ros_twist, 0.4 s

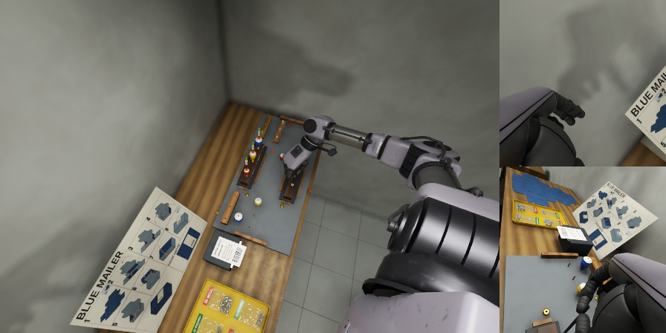R 297 -493 189, -14 6 -99, 44 90 -1, 0, tips 16 38 108, 21 52 110, 5 44 70, -11 40 61, -27 38 56. L 450 340 395, 0 0 -100, -100 0 0, 96, tips 15 12 123, 26 -105 124, 5 -106 125, -16 -106 122, -40 -102 103. Base. Head -54 60. Camera 199 -54 987, 29 -40 -87, -81 -58 0

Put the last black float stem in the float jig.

right_twist: {linear: {x: 0.001, y: 0.004, z: -0.013}, angular: {x: 0.00, y: 0.00, z: 0.00}}
right_gripper: {position: 0.000}
right_thumb: {thumb_x: 0.000, thumb_y: 0.000, thumb_z: 0.000}
right_index: {index_x: 0.000, index_y: 0.000, index_z: 0.000}
right_middle: {middle_x: 0.000, middle_y: 0.000, middle_z: 0.000}
right_ring: {ring_x: 0.000, ring_y: 0.000, ring_z: 0.000}
right_little: {little_x: 0.000, little_y: 0.000, little_z: 0.000}
left_twist: {linear: {x: 0.000, y: 0.000, z: 0.000}, angular: {x: 0.00, y: 0.00, z: 0.00}}
left_gripper: {position: 0.096}
left_thumb: {thumb_x: 0.000, thumb_y: 0.000, thumb_z: 0.000}
left_index: {index_x: 0.000, index_y: 0.000, index_z: 0.000}
left_middle: {middle_x: 0.000, middle_y: 0.000, middle_z: 0.000}
left_ring: {ring_x: 0.000, ring_y: 0.000, ring_z: 0.000}
left_little: {little_x: 0.000, little_y: 0.000, little_z: 0.000}
cmd_vel: {linear: {x: 0.000, y: 0.000}, angular: {z: 0.000}}
head: {pan: 0.00, tilt: 0.00}
